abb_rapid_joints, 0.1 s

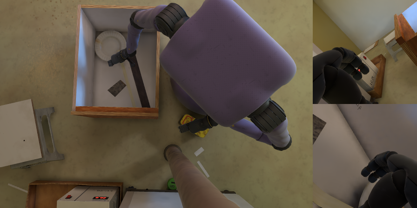R joints 30 40 -62 51 -40 -32 127, 419 -490 158, -3 -17 -99, 89 -45 5, 63, tips 17 1 106, 26 80 107, 7 80 107. L joints 13 42 -58 136 -44 -54 63, 415 106 474, 39 -16 -91, -85 32 -42, 55, tips 17 -5 106, 26 -75 106, 7 -75 106. Torso joints 10. Camera 527 0 1787, -6 -7 -100, -72 69 0
T_ROB_R: MoveAbsJ [30.0,40.2,-61.9,50.8,-39.7,-32.3,126.8], vmax, fine, tool0;
T_ROB_R: g_MoveTo 63.0;
T_ROB_R: Set_thumb [16.7,0.9,105.6];
T_ROB_R: Set_index [26.3,79.5,106.7];
T_ROB_R: Set_middle [7.2,79.5,106.7];
T_ROB_L: MoveAbsJ [13.2,41.9,-57.9,136.2,-44.3,-53.7,63.5], vmax, fine, tool0;
T_ROB_L: g_MoveTo 55.2;
T_ROB_L: Set_thumb [17.2,-4.5,105.7];
T_ROB_L: Set_index [26.3,-75.3,106.5];
T_ROB_L: Set_middle [7.2,-75.3,106.5];
Set_torso [9.7];

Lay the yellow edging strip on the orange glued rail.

T_ROB_R: MoveAbsJ [30.9,35.9,-61.7,43.7,-45.6,-30.2,131.5], vmax, fine, tool0;
T_ROB_R: g_MoveTo 62.9;
T_ROB_R: Set_thumb [16.9,0.9,105.7];
T_ROB_R: Set_index [26.3,79.4,106.2];
T_ROB_R: Set_middle [7.2,79.4,106.2];
T_ROB_L: Set_thumb [16.8,-4.6,105.7];
T_ROB_L: Set_index [26.3,-75.0,106.5];
T_ROB_L: Set_middle [7.2,-75.2,106.4];
